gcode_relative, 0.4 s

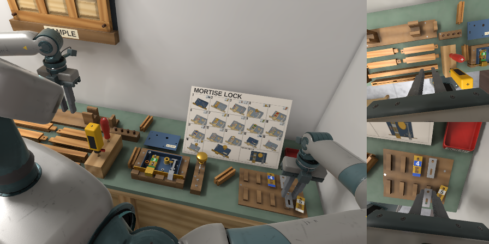R 619 -462 55, 0 0 -100, 28 -96 0, 26. L 426 384 232, -1 0 -100, 28 -96 0, 24. Base. Camera -41 -332 805, 69 34 -64, 47 -88 5

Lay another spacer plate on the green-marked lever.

T1 G91 G1 X-13.9 Y74.1 Z27.6 A0.0 B0.0 C0.0 S21.5
